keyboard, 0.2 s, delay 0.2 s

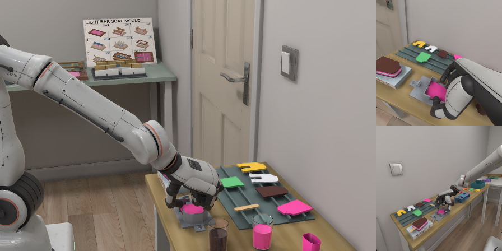R 9 633 1171, -8 95 31, 96 -1 27, 32, tips 22 30 160, 22 104 161, 9 61 100, -14 58 87, -31 56 79. Base. Camera 1538, 0 33 95, 100 0 0

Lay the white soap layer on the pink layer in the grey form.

> d21 r7 w19 k2 q8 l2 middle 0 0 1 ring 0 0 1 little 0 0 1
